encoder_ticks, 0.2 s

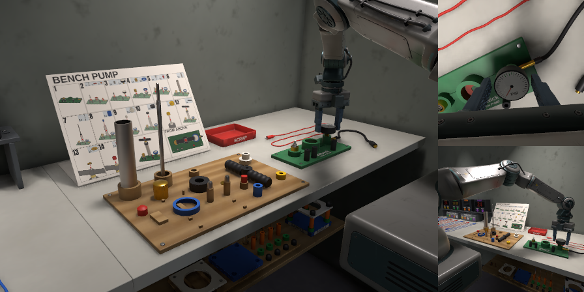R joints 6 67 -47 72 49 62 139, 606 -321 59, -1 0 -100, -29 -96 0, 63. Torso joints 542. Base. Camera -61 591 386, 77 -54 -34, -58 -81 0
2116,2809,1514,2867,2611,2751,3628,63,542,0,0,2048

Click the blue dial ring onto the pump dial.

2114,2796,1508,2868,2603,2763,3632,63,542,0,0,2048
